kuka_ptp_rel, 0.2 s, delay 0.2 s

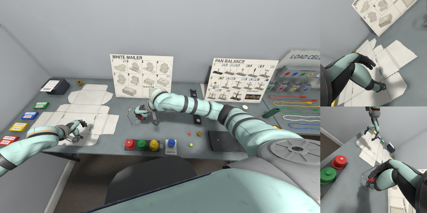R joints 43 33 -52 116 68 -82 39, 385 -2 152, 0 0 -100, 51 86 0, 7, tips 13 29 105, 18 48 105, 3 50 106. L joints 19 74 -43 120 47 -58 72, 410 317 103, 0 0 -100, -100 10 0, 53, tips 12 -6 105, 18 -72 105, 3 -72 105. Torso joints 317. Base. Head -14 52. Camera 94 -17 656, 56 -15 -82, -24 -97 1

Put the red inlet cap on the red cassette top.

R: PTP_REL {A1 -2.03, A2 -5.45, A3 -3.85, A4 -2.39, A5 -6.64, A6 0.46, A7 2.02}
R: GRIP(0.0)
L: GRIP(53.4)
